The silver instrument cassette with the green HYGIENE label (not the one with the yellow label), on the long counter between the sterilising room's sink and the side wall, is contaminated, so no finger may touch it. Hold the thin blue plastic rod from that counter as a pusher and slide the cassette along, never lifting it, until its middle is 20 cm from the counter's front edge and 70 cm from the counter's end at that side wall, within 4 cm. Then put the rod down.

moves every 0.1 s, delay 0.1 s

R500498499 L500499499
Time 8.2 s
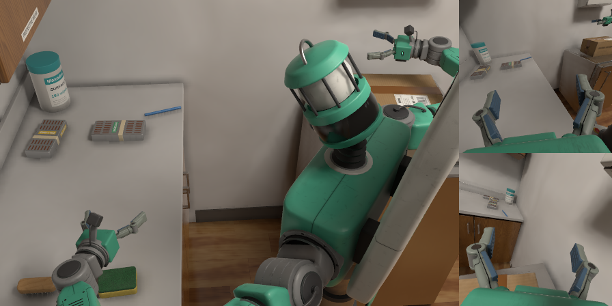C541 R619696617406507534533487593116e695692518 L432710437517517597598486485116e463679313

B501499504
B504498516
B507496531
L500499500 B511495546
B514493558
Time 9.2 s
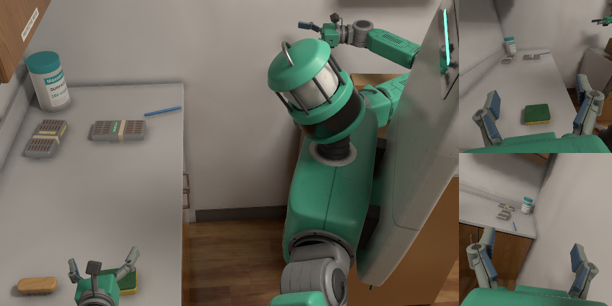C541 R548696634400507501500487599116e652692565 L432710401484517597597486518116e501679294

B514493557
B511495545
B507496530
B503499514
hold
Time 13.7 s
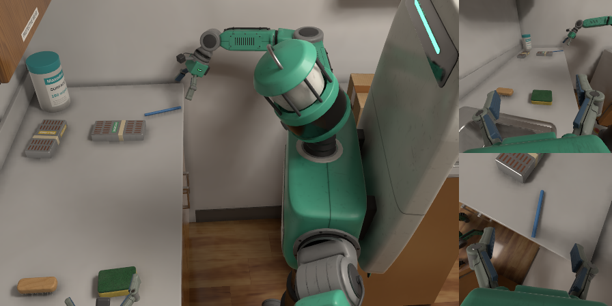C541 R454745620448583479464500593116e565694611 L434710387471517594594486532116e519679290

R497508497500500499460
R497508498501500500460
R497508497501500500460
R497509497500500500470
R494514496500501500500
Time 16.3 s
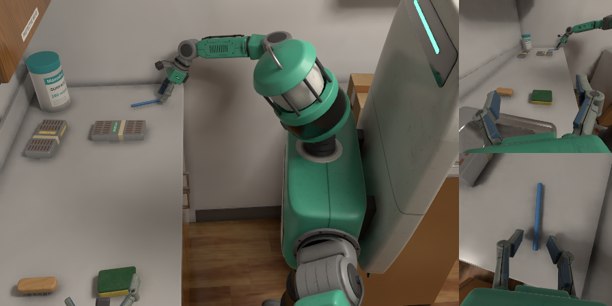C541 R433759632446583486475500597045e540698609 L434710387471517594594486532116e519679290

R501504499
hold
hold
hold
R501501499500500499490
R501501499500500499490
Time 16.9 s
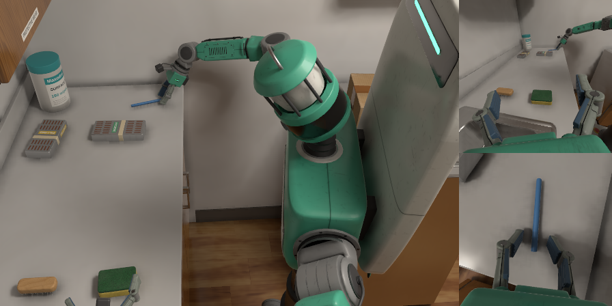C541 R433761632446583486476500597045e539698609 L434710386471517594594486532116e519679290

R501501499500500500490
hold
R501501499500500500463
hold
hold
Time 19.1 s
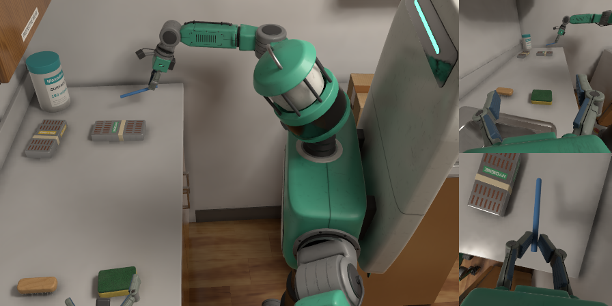C541 R427737615461592494487501599012e532689607 L434710387471517594594486532116e519679290

R495499482500501497500e487474493
R494499480500500497500e484464490
R496500484500501497500e483458486
R500499494501503498500e487458485
R502497499501503498500e489467486
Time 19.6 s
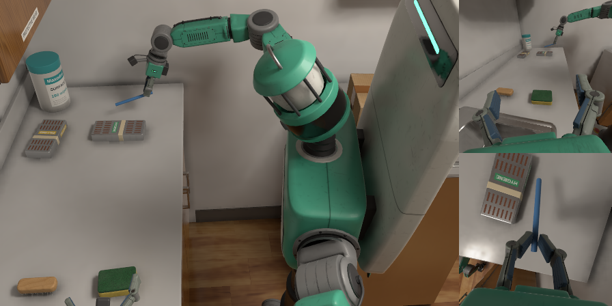C541 R424737607466594495490501600012e526671601 L434710386471517594594486532116e519680290

R502499496501502498500
R499501492501501498500e487487490
R498502490501501498500e486485488
R498500490500501498500e485484486
R499500491500502497500e485486486
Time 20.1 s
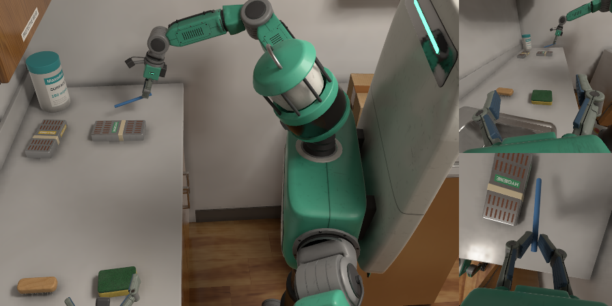C541 R423738604469595497492501600012e521662596 L434710387471517594594486532116e519679290

R499500491e486488487
R498500491501501498500e485489486
R499503490501502496500e481488482
R498503490501504494500e477488478
R499503493e482492483
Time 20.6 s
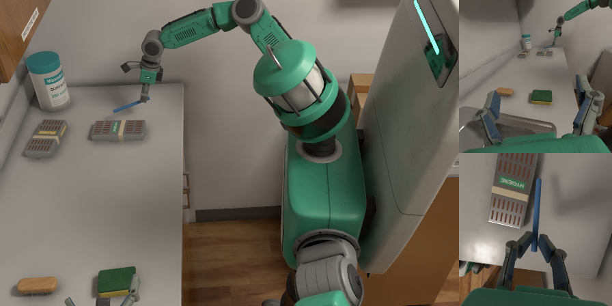C541 R422740599475597499496500600012e513655588 L434710387471517594594486532116e519679290

Re491498492
hold
R502498500
R501499500
R500508499500503500500e491500493
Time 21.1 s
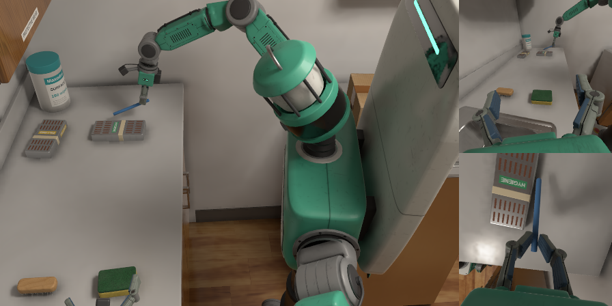C541 R422740598476597499497500600012e512654586 L434710386471517594594486532116e519680290

R500517498500506501500e484497486
R501521495500508502500e480492479
R501518491500509502500e479490474
R501509487e482490475
R502503484500501500500e487492480
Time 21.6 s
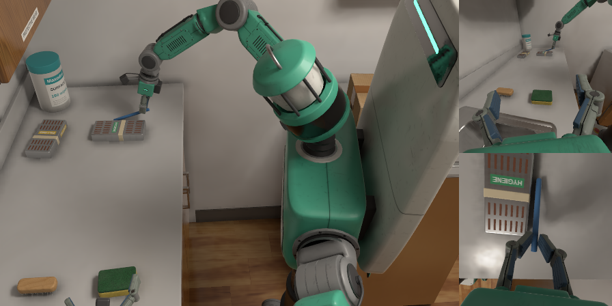C541 R421750595475597502509500600012e504649576 L434710386471517594594486532116e519679290

R501498485500495500500e492494487
R501499487500491500500e494498492
R500499489500489500500e496500495
R501499489499489500500e496501495
R501498486499490500500e495499493
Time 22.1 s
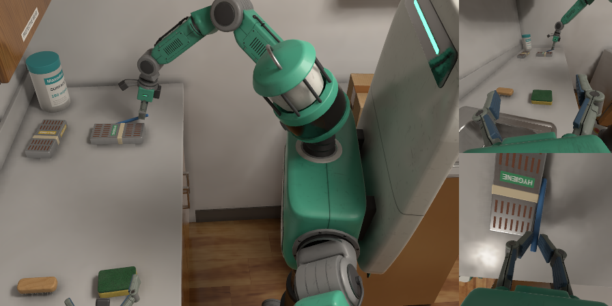C541 R421750587474597498494500600012e501646571 L434710386471517594594486532116e519680290

R500498481500491500500e494497490
R500498475500492500500e493496488
R500499471500493500500
R501499469500493500500
R502498469499494500500
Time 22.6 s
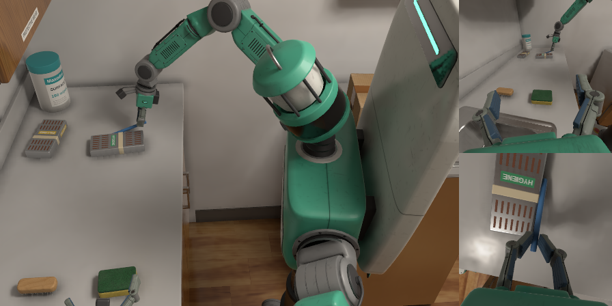C541 R421750575475597496482500598012e499643565 L434710386471517594594486532116e519679290

R503498470499494500500
R503498470500495500500e494494483
R504499469500495500500e493493480
R505499469500496500500
R506498470499496500500
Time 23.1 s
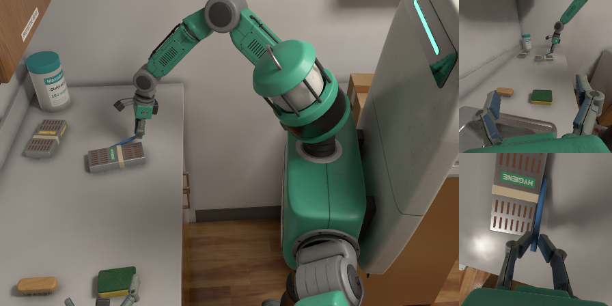C541 R422750559475597493473500596012e497638556 L434710386471517594594486532116e519679290

R507498471499497500500
R507499471e495493477
R508499471e495493475
R507499473
R507498478
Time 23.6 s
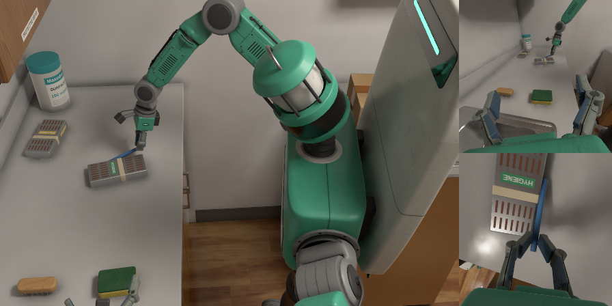C541 R425749544475597493471500596012e496634545 L434710386471516594594486532116e519680290

R505499488
R503499496
hold
hold
hold
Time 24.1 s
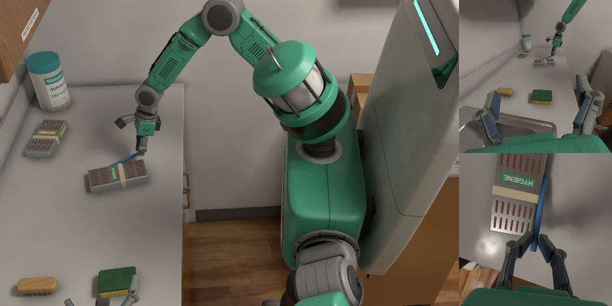C541 R426749540475597492471500596012e496633543 L434710386471517594594486532116e519679290

hold
R501499502
hold
R501499502
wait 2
R505499492500503500500e497498484
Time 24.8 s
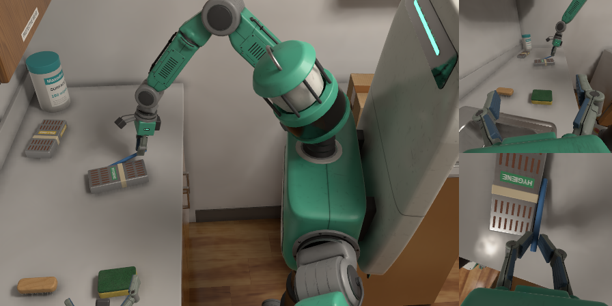C541 R426750541475597492471501596012e496633543 L434710386471517594594486532116e519679290

R508499482500505500500e496494471
R510498475501507500500e496493462
R510498472500507500500e498494463
R510499471499507500500e499496463
R509499471499506500500
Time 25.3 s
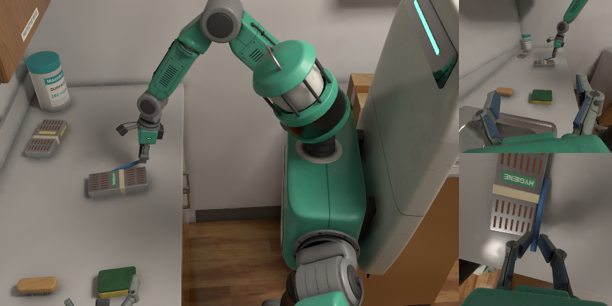C541 R430750528475597495483500598012e496630526 L434710386471516594594486532116e519679290

R507499471500504500500
R506499471500503500500e500500467
R504499471e501502469
R503499471499500500500e501503474
R502499471499497500500e501503478
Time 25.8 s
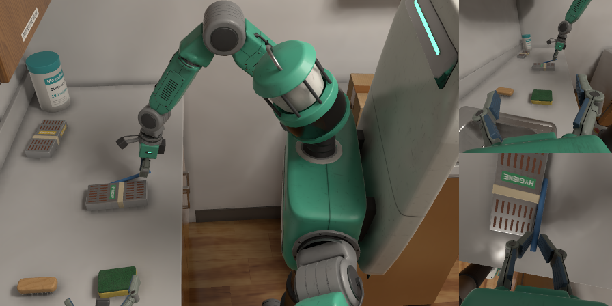C541 R432750511474597497488500599012e497629510 L434710386471516594594486532116e519679290

R501499471499496500500e500503481
R501499474499495500500e500503484
R501499479500496500500e500503487
R501498488
hold
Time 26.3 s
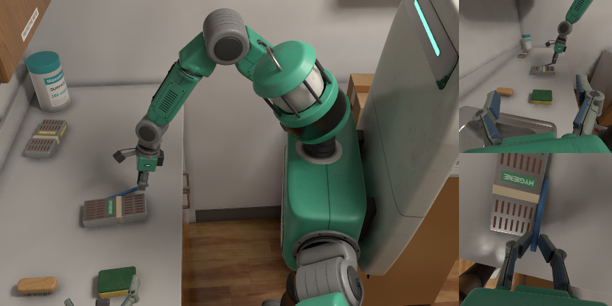C541 R432750501475597496482500598012e498630502 L434710386471516594594486532116e519679290

hold
hold
R500498512
R498498524500500501500
R497502533498500507500
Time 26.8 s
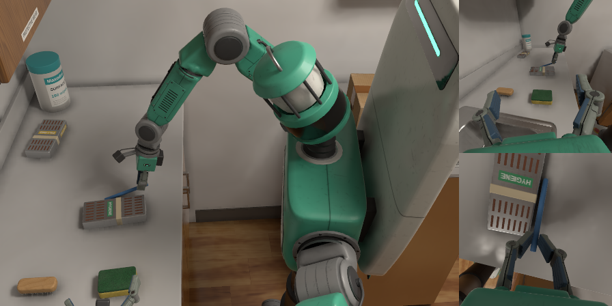C541 R432749505474597495481500598012e497629506 L434710386471516594594486532116e519679290

R497509535497499513500
R499515531496499517500
R499518524497500517500
R500516515497500515500
R500512507498500512500
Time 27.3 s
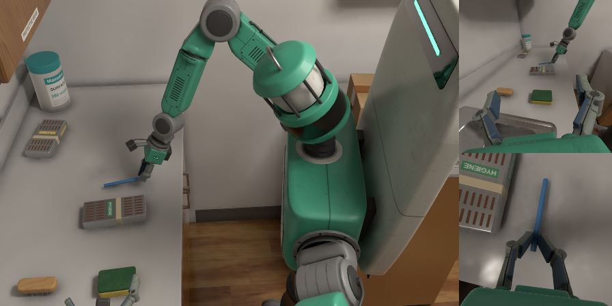C541 R430757518451586490481500598012e493635540 L434710387471517594594486532116e519679290

R501510502498500507500
R501509500499500503500
R501505500
R501501500
hold
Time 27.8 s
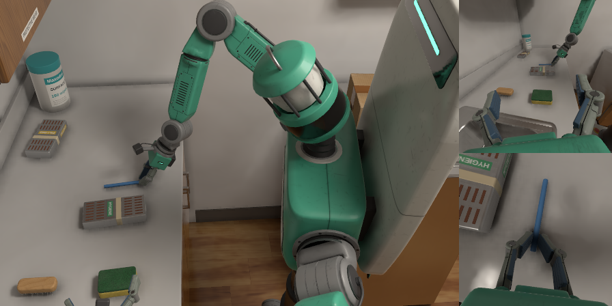C541 R430761519445583489480501598012e492640547 L434710386471516594594486532116e519679290

hold
R502499501500500500523
R502498501501501500500
R502490501
R503479501500500500539
R507466502
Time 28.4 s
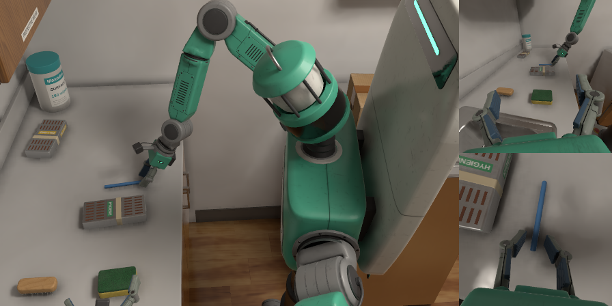C541 R431757519445583489481500598049e494637545 L434710386471516594594486532116e519679290

R511459503500500500540
R515456504500500500540
R516459504500500500540
R513468504500500500522
R510478503
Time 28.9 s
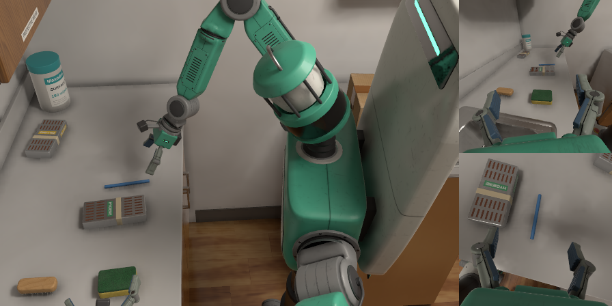C541 R437737520445583489481500598116e510621542 L434710386471516594594486532116e519679290

R505489501
R502496501
hold
hold
hold
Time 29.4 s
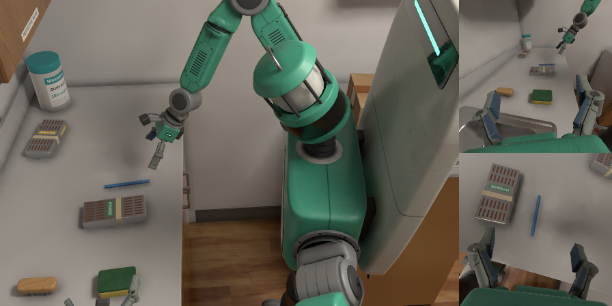C541 R438735520445583489481500598116e512619541 L434710386471517594594486532116e519679290

hold
hold
hold
hold
hold
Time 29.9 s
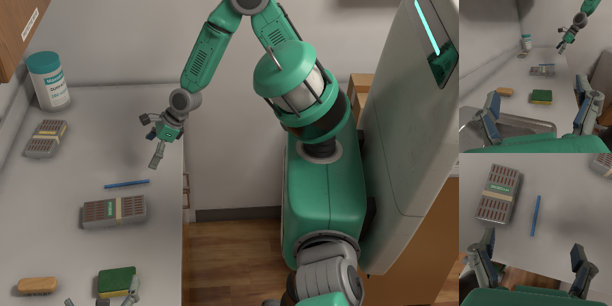C541 R438735520445583489481500598116e512619541 L434710386471517594594486532116e519679290

hold
hold
hold
hold
hold
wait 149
done
